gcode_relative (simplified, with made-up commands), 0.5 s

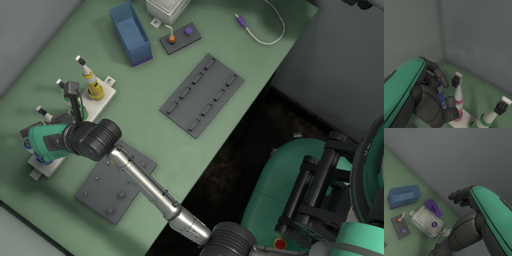R 575 -224 354, 0 0 -100, 100 0 0, 96, tips 15 -12 123, 21 106 124, 4 106 125, -13 107 122, -28 104 102. L 737 196 211, 39 -38 -84, -70 -71 -1, 10, tips 18 -28 107, 18 -61 108, 6 -45 63, -10 -43 57, -22 -41 51. Base. Camera 344 348 1309, 9 -24 -97, -91 -42 2

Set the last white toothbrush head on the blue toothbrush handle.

T2 G91 G1 X-55.8 Y-1.2 Z-24.5 A-0.1 B-0.4 C17.5 S14.1
T2 M100 (thumb) 0.0 -1.7 -1.0
T2 M100 (middle) 0.0 1.3 6.5
T2 M100 (ring) 0.2 1.1 4.7
T2 M100 (little) 0.4 1.2 4.6
